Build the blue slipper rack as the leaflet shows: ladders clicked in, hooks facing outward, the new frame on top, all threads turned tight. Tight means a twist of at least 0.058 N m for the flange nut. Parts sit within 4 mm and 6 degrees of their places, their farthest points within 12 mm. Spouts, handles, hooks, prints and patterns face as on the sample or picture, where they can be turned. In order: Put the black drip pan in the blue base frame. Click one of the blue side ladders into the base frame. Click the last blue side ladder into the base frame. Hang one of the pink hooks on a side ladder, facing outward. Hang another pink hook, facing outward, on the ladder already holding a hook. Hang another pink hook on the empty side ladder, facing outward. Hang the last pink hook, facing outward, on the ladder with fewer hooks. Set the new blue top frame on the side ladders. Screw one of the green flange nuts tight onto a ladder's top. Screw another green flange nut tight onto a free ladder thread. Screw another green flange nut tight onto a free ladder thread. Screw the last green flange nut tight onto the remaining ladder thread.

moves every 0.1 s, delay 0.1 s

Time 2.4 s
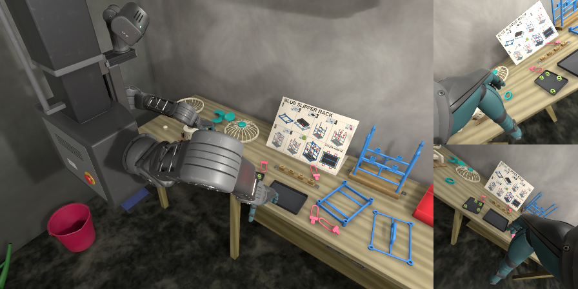C539 R528704413500600500563500577096t515488623i521606624m504606625r487607622e490584345 L478700508500600500435500424096t515512623i521394624m504394625r487393622e388662544

hold
B500500498
B502500494
B504500489
B505500483
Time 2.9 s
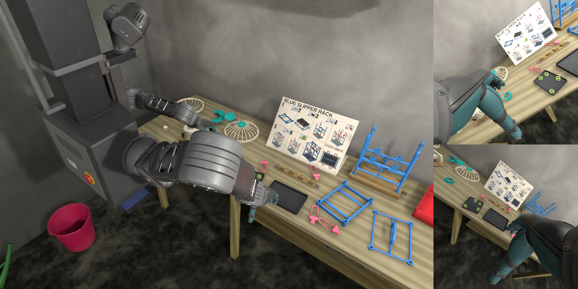C539 R528704411500600500565500576096t515488623i521606624m504606625r487607622e489584344 L480700508500600500434500425096t515512623i521394624m504394625r487393622e391662545

B507500476
B509500470
B511501465
B513501461
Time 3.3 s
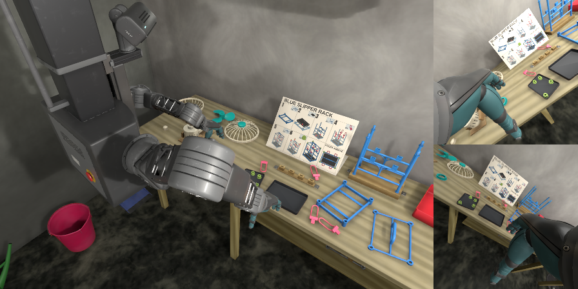C539 R529704402500600500571500570096t515488623i521606624m504606625r487607622e484584339 L489700503500600500428500431096t515512623i521394624m504394625r487393622e403662548

B515501455
B517503450
B519504445
B522504441
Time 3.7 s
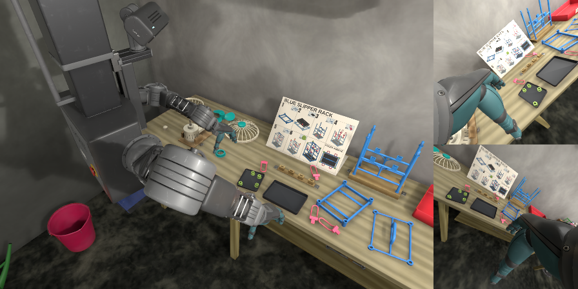C539 R527704390500600500581500559096t515488623i521606624m504606625r487607622e473584333 L503700495500600500418500442096t515512623i521394624m504394625r487393622e425662552

B524506437
B525508433
B527510429
B529512426
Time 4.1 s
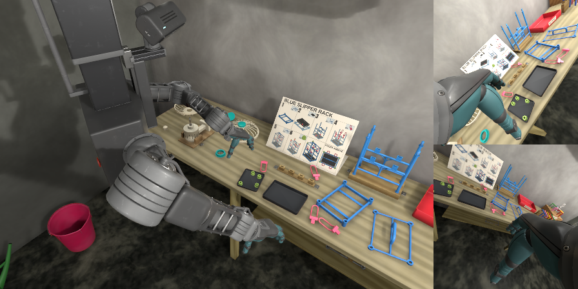C539 R522704374500600500591500542096t515488623i521606624m504606625r487607622e458584330 L520700482500600500408500460096t515512623i521394624m504394625r487393622e455662554

B530515424
B531517421
B532520419
B531523417
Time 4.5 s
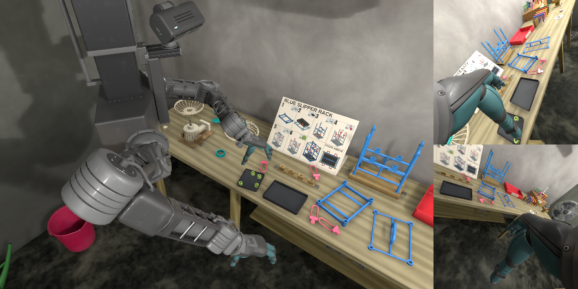C539 R512704362500600500598500519096t515488623i521606624m504606625r487607622e439584334 L535700467500600500402500483096t515512623i521394624m504394625r487393622e489662552

B530525416
B529528415
B528530415
B526531415
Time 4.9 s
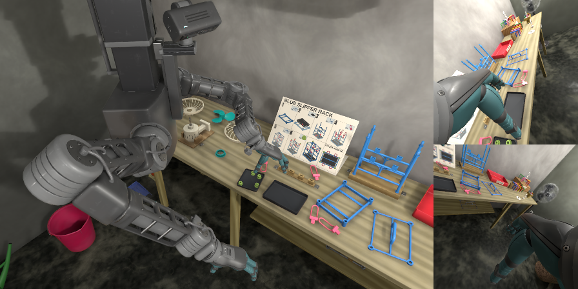C539 R496704355500600500600500493096t515488623i521606624m504606625r487607622e418584347 L545700452500600500400500508096t515512623i521394624m504394625r487393622e522662545

B523533415
B521534415
B519534417
B515534419
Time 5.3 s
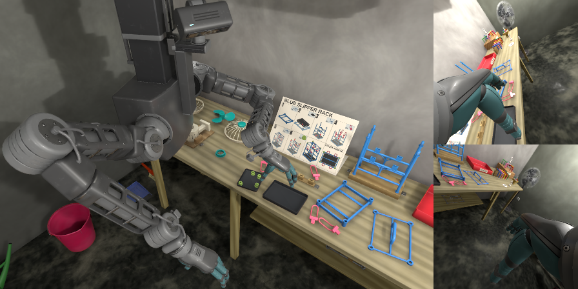C539 R476704356500600500595500468096t515488623i521606624m504606625r487607622e398584368 L548700437500600500406500533096t515512623i521394624m504394625r487393622e549662533

B512534420
B510533422
B508531425
B505529429
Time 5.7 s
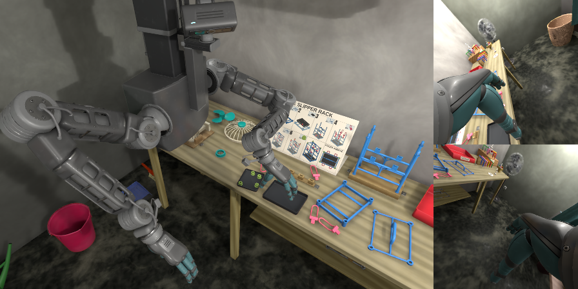C539 R454704364500600500584500446096t515488623i521606624m504606625r487607622e381584393 L543700425500600500416500555096t515512623i521394624m504394625r487393622e567662519

B503527432
B502525436
B501523440
B499520444
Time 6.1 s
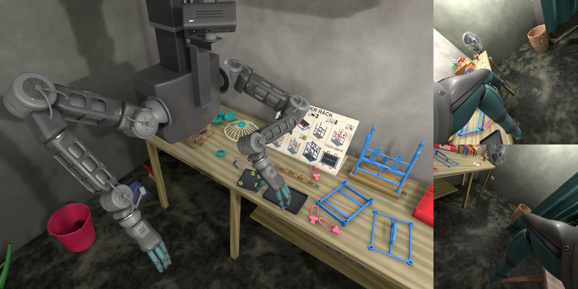C539 R435704375500600500572500431096t515488623i521606624m504606625r487607622e370584418 L535700418500600500429500570096t515512623i521394624m504394625r487393622e577662504

B498517448
B499515453
B498514459
B497511464
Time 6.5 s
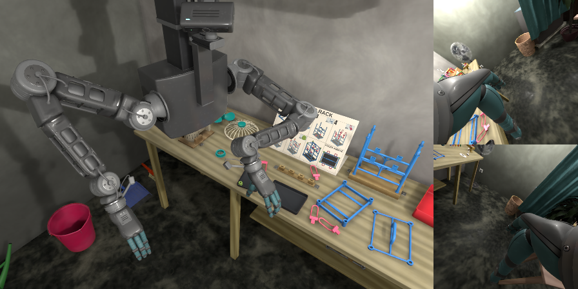C539 R421704385500600500562500421096t515488623i521606624m504606625r487607622e363584437 L526699413500600500439500580096t515512623i521394624m504394625r487393622e580662493

B498509469
B499506475
B500502481
B500500487
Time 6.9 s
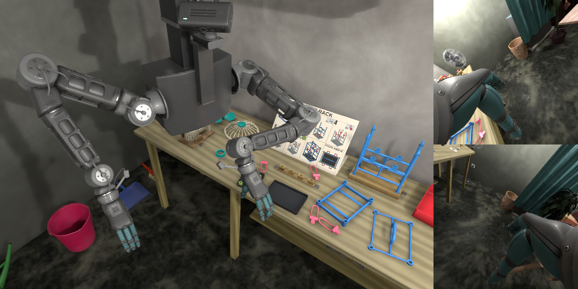C539 R413704392500600500555500417096t515488623i521606624m504606625r487607622e359584448 L519700411500600500446500584096t515512623i521394624m504394625r487393622e580662486

B500499492
hold
hold
hold
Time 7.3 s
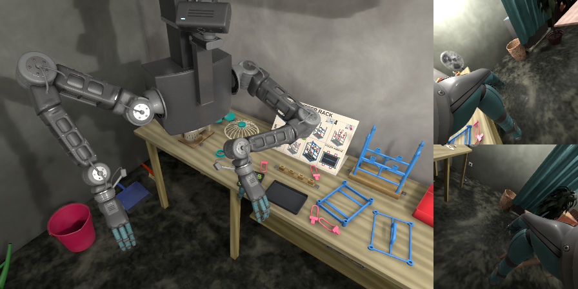C539 R411704392500600500554500416096t515488623i521606624m504606625r487607622e358584449 L518699410500600500447500585096t515512623i521394624m504394625r487393622e579662484

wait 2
Li500499500
Lt500505498i500493497m500497498r500499499
Lt500513494i500487493m500489494r500493496
Lt501519489i500481488m500486491r500487492
Lt501519487i500482487m500480486r500485490
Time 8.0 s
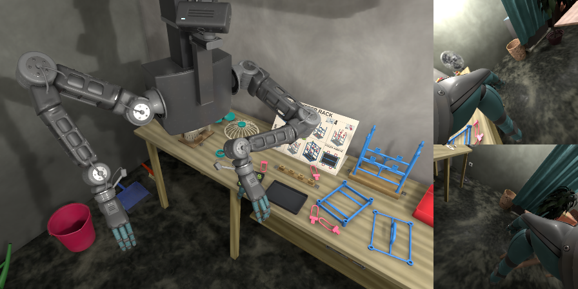C539 R411704392500600500554500416096t515488623i521606624m504606625r487607622e358584449 L518700410500600500447500585096t515521620i521387621m504387621r487389619e579662484

Lt498511490i500488489m500486489r500485488
Lt499505495i500493493m500491493r500490492
Lt499502497m500497497r500493494
hold
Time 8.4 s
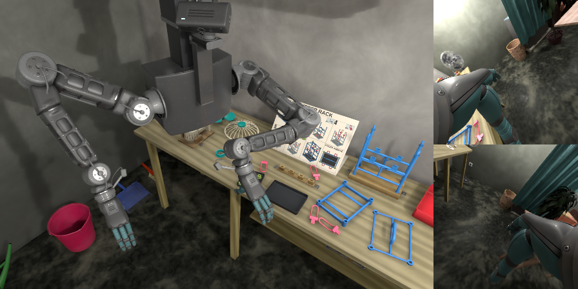C539 R411704392500600500554500416096t515488623i521606624m504606625r487607622e358584449 L518700410500600500447500585096t515536608i521371608m504370609r487372606e579662484

L501501501t500501498
L504502504500501500500
L510505509500504500500
L517509515500506500500
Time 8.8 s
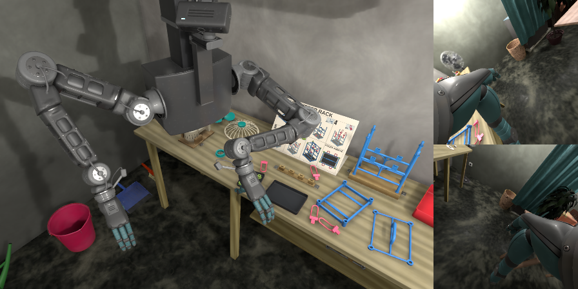C539 R411704392500600500554500416096t515488623i521606624m504606625r487607622e358584449 L519700411500600500448500586096t515537606i521370607m504369608r487370604e582662487

L523512521500509500500
L528515527500512500500
L532518530501515500500e533494550
L533519530501516500500e531490554
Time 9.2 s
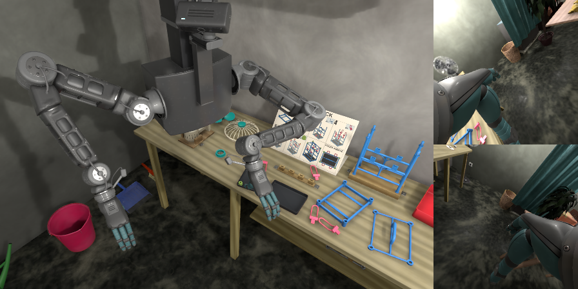C539 R411704392500600500554500416096t515488623i521606624m504606625r487607622e358584449 L529706421500600500462500593096t515537606i521370607m504369608r487370604e593662505

L533518528500517500500
L532518527500518500500
L531518527500518500500
L530519526500517500500
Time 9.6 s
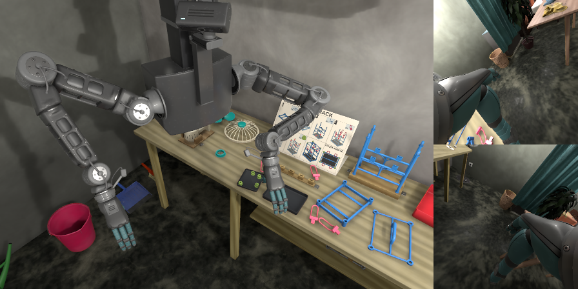C539 R411704392500600500554500416096t515488623i521606624m504606625r487607622e358584449 L543714434500600500488500599096t515537606i521370607m504369608r487370604e602657530

L528519527501517501500
L528519527501518501500
L527520527500518500500
L525521529500518500500
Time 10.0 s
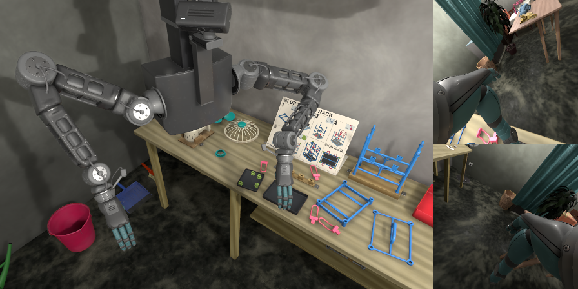C539 R411704392500600500554500416096t515488623i521606624m504606625r487607622e358584449 L555722446500600500515500599096t515537606i521370607m504369608r487370604e603650548

L523523531500518500500
L522524532500518500500
L520526533500517500500
L518529534500517500500
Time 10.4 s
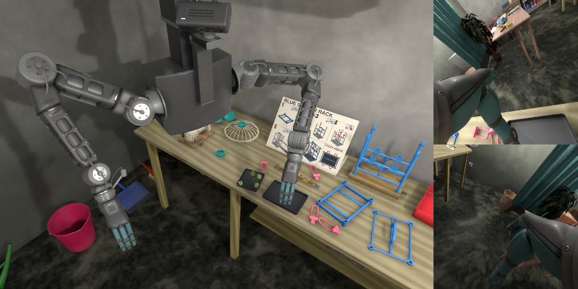C539 R411704392500600500554500416096t515488623i521606624m504606625r487607622e358584449 L564732460500600500540500592096t515537606i521370607m504369608r487369604e601646560

L515531533501516500500
L512531526501513500500
L507528517500510500500
L503521509500506500500
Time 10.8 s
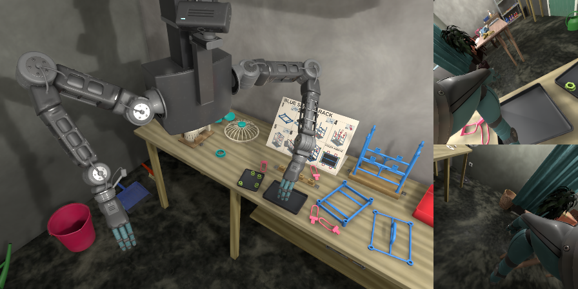C539 R411704392500600500554500416096t515488623i521606624m504606625r487607622e358584449 L570745473500600500558500582096t515537606i521370607m504369608r487369604e600646563

L501513504500503499500
L500507501
L500503500
hold
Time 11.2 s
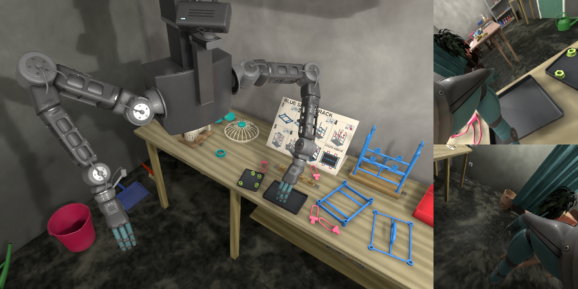C539 R411704392500600500554500416096t515488623i521606624m504606625r487607622e358584449 L570751474500600500561500579096t515537606i521370607m504369608r487369604e600648562

L500500499
hold
L500501500
hold
L500500500
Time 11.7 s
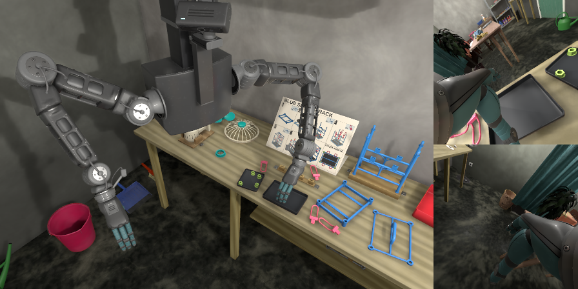C539 R411704392500600500554500416096t515488623i521606624m504606625r487607622e358584449 L570751474500600500561500579096t515537606i521370607m504369608r487369604e600648562

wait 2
L499504500500500501500t500498501i500502501r500504503
L499508500t500496503i500504503m500502501
L499514500t500497504m500504504r500503503e502503491
L500518500t500498502m500501501e502505488
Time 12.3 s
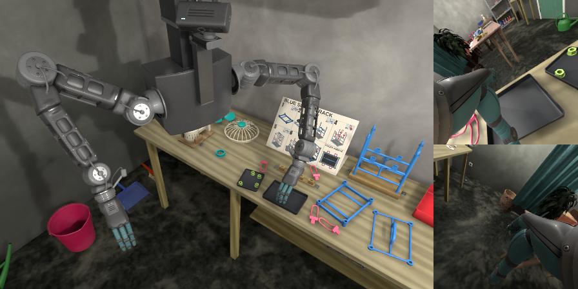C539 R411704392500600500554500416096t515488623i521606624m504606625r487607622e358584449 L570753474499600500561500579096t515534608i521373609m504370609r487373607e601649559

L500518500t500499501m500502502e500509491
L500516501t500498501i500503502
L499511500t500500501i500501500
L500506499
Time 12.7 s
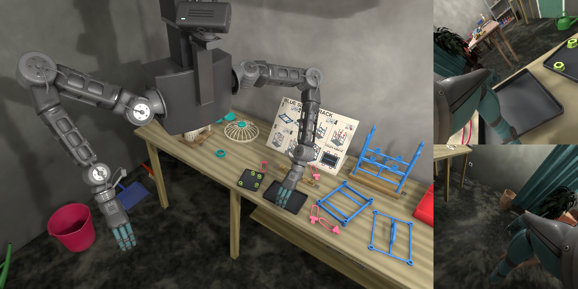C539 R411704392500600500554500416096t515488623i521606624m504606625r487607622e358584449 L569761474499600500561500579096t515532610i521375611m504373611r487373608e601652556

Li500498499
Li500499500
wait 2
Lt500494504i500505504m500505504r500505504
hold
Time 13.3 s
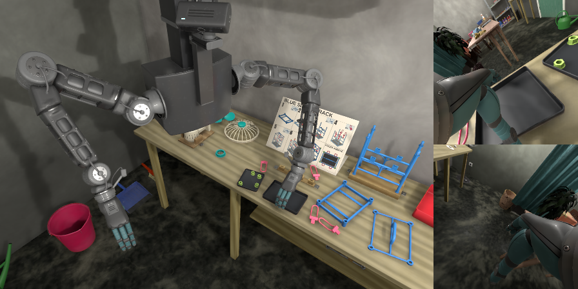C539 R411704392500600500554500416096t515488623i521606624m504606625r487607622e358584449 L569762474500600500561500579096t515533611i521374611m504373612r487373608e601653556

Li500505504m500505504r500505504
Li500505504m500505504r500505504
Li500505504m500505504r500505504
Lt500499501i500506504m500505504r500505503
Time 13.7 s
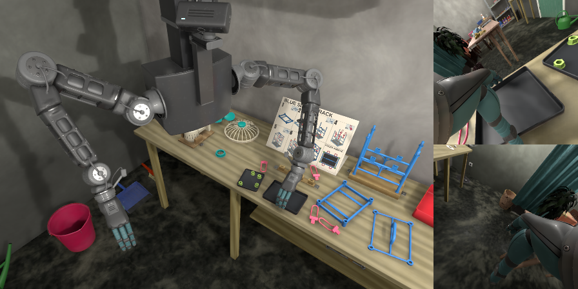C539 R411704392500600500554500416096t515488623i521606624m504606625r487607622e358584449 L569762474500600500561500579096t515527615i521381616m504380617r488380614e601653556

Lt500498501i500507504m500505503r500505503
Lt500497502i500502501m500506503r500505503
Lt500501499m500506503r500504503
L500501501t500497501i500505502m500501500r500501500
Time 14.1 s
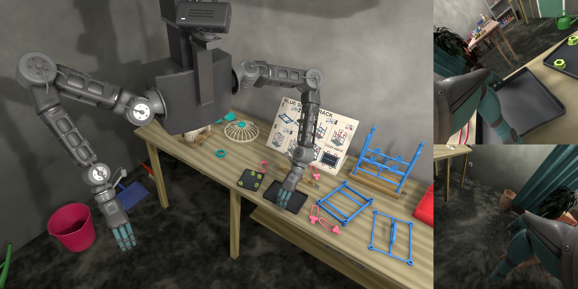C539 R411704392500600500554500416096t515488623i521606624m504606625r487607622e358584449 L569761474500600500561501579096t516526615i521384619m504386622r488386618e601653556

Lt499491504i500509504m500502500r500502501
Lt499484506i500511504m500504500r500502501
Li500512504m500506501r500503501
Lr500505502
Li500513505
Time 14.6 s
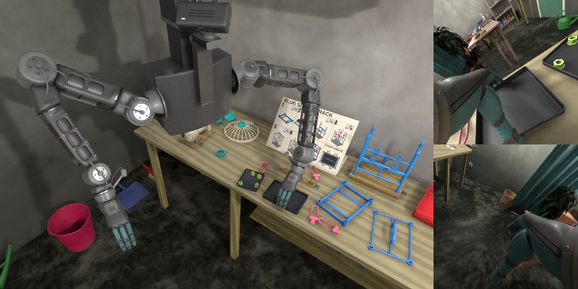C539 R411704392500600500554500416096t515488623i521606624m504606625r487607622e358584449 L570761474500600500561500579096t516523617i521384619m504385620r487385617e601653556

Lt498488504r500505502
hold
L499498500
L499494500
L502486499500498501500
L507477498500494500500
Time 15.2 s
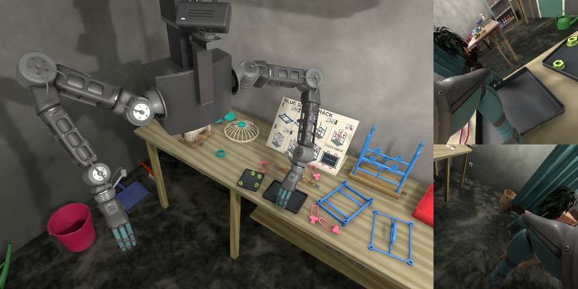C539 R411704392500600500554500416096t515488623i521606624m504606625r487607622e358584449 L569760474499600500561500579096t516523617i521384619m504385620r487385617e601651558

L515474497500490500500t497489504i500514505m501507502r501505502
L525477495500486500500
L532482494500483500500
L534486493500482500500
